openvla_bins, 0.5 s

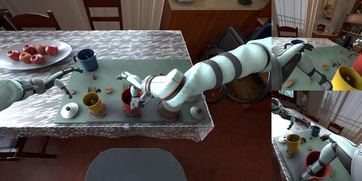R -42 10 431, -48 54 69, -40 -83 38, 81, tips 13 -27 94, 18 105 94, 4 106 95. L -249 -29 499, 84 34 43, -11 88 -47, 81, tips 13 26 94, 18 -105 94, 4 -105 96. Head 0 49. Camera 1318, 0 -52 -85

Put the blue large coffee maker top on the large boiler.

221 128 128 107 89 183 254 128 128 128 128 128 128 128 128 128 118 61 168 144 74 185 255 128 128 128 128 130 130 128 129 128 128 128
